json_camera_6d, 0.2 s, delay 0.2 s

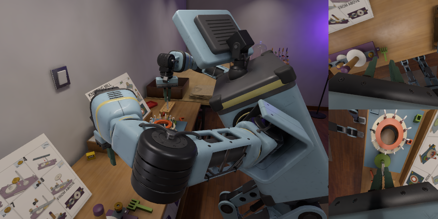R 17 -57 1070, 3 91 42, -99 9 -12, 8. L -150 162 650, 5 91 41, 73 -31 61, 34. Base. Camera 620, -4 -91 -41
{"right": {"position": [0.017, -0.057, 1.070], "rotation": [0.149, 0.407, -0.901, -0.988, 0.091, -0.122], "gripper": 0.008}, "left": {"position": [-0.150, 0.162, 0.650], "rotation": [-0.680, -0.275, 0.680, 0.732, -0.312, 0.606], "gripper": 0.034}, "base": [0.000, 0.000, 0.000]}

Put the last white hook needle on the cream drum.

{"right": {"position": [0.017, -0.012, 0.979], "rotation": [0.579, 0.316, -0.752, -0.815, 0.264, -0.516], "gripper": 0.005}, "left": {"position": [-0.150, 0.162, 0.650], "rotation": [-0.680, -0.276, 0.679, 0.732, -0.313, 0.605], "gripper": 0.034}, "base": [0.000, 0.000, 0.000]}
